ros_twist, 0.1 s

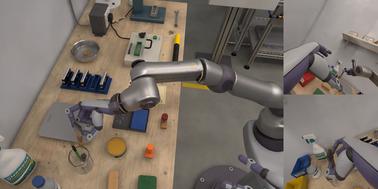R 822 -129 218, 60 51 -62, 64 -77 -1, 5, tips 16 30 114, 25 72 113, 6 32 79, -11 28 70. L 437 87 318, 67 -71 -20, -72 -56 -40, 106, tips 17 12 136, 28 -115 137, 5 -116 138, -18 -116 134. Camera 680 214 847, -10 -59 -80, -99 16 0

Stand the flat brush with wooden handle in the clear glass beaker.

right_twist: {linear: {x: 0.004, y: 0.014, z: 0.003}, angular: {x: 0.05, y: -0.03, z: -0.02}}
right_gripper: {position: 0.000}
right_thumb: {thumb_x: 0.001, thumb_y: -0.013, thumb_z: 0.003}
right_index: {index_x: 0.005, index_y: 0.011, index_z: 0.007}
right_middle: {middle_x: 0.000, middle_y: 0.000, middle_z: -0.009}
right_ring: {ring_x: 0.000, ring_y: 0.000, ring_z: 0.000}
left_twist: {linear: {x: 0.000, y: 0.000, z: 0.000}, angular: {x: 0.00, y: 0.00, z: 0.00}}
left_gripper: {position: 0.106}
left_thumb: {thumb_x: 0.000, thumb_y: 0.000, thumb_z: 0.000}
left_index: {index_x: 0.000, index_y: 0.000, index_z: 0.000}
left_middle: {middle_x: 0.000, middle_y: 0.000, middle_z: 0.000}
left_ring: {ring_x: 0.000, ring_y: 0.000, ring_z: 0.000}
